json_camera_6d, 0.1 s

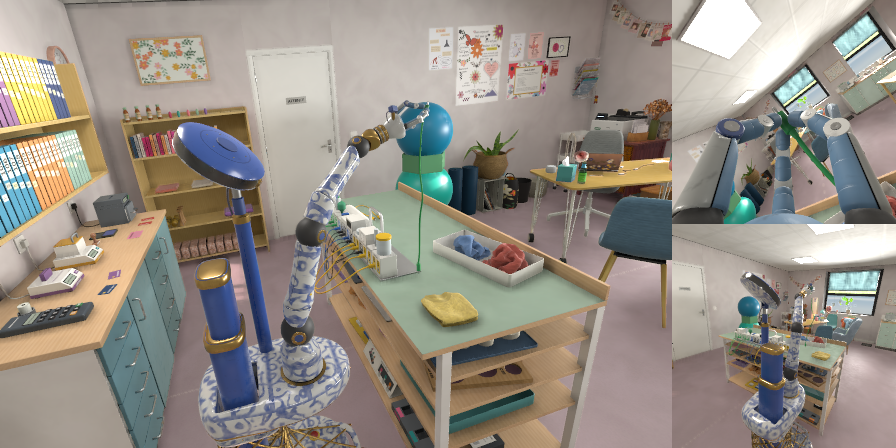R 290 -379 1206, 86 -50 6, 49 87 9, 12, tips 0 -12 145, 13 6 145, -14 6 146. Base. Camera 1660, -8 -93 -36
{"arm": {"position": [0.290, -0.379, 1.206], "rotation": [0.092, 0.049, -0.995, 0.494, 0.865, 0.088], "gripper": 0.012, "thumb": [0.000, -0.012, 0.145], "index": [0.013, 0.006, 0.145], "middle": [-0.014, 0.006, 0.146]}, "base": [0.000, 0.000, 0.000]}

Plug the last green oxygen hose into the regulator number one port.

{"arm": {"position": [0.290, -0.380, 1.206], "rotation": [0.092, 0.048, -0.995, 0.494, 0.865, 0.088], "gripper": 0.000, "thumb": [0.000, -0.012, 0.145], "index": [0.004, 0.004, 0.141], "middle": [-0.004, 0.005, 0.142]}, "base": [0.000, 0.000, 0.000]}
